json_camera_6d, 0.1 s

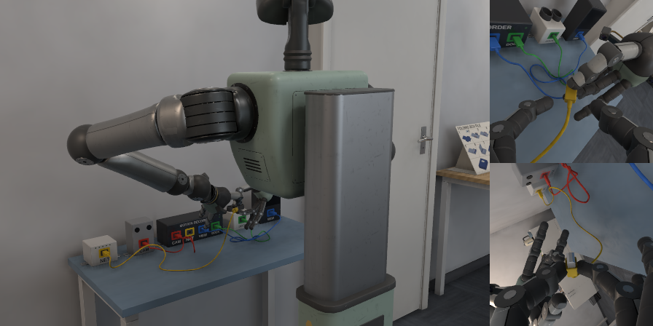R -23 152 1696, -76 55 -35, 54 83 14, 7, tips 0 -13 144, 23 78 145, 0 12 146, -23 77 145. L -48 147 1653, 38 32 87, 85 -50 -19, 40, tips 0 30 144, 23 -103 129, 0 -28 146, -23 -103 129. Base. Camera 1423, -1 -98 -20
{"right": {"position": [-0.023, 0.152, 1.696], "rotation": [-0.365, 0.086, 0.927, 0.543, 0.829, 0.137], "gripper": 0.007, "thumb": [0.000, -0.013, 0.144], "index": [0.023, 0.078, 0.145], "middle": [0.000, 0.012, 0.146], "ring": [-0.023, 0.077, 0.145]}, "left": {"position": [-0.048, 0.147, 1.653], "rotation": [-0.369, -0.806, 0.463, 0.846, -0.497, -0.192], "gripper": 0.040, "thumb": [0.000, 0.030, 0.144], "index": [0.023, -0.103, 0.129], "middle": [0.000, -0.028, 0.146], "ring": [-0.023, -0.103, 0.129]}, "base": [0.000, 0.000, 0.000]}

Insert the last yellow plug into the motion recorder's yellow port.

{"right": {"position": [-0.023, 0.152, 1.696], "rotation": [-0.364, 0.087, 0.927, 0.543, 0.829, 0.136], "gripper": 0.000, "thumb": [0.000, 0.002, 0.137], "index": [0.023, 0.078, 0.145], "middle": [0.000, -0.011, 0.135], "ring": [-0.023, 0.078, 0.145]}, "left": {"position": [-0.042, 0.155, 1.666], "rotation": [-0.330, -0.827, 0.455, 0.853, -0.468, -0.232], "gripper": 0.032, "thumb": [0.000, 0.026, 0.144], "index": [0.023, -0.103, 0.129], "middle": [0.000, -0.024, 0.146], "ring": [-0.023, -0.102, 0.130]}, "base": [0.000, 0.000, 0.000]}
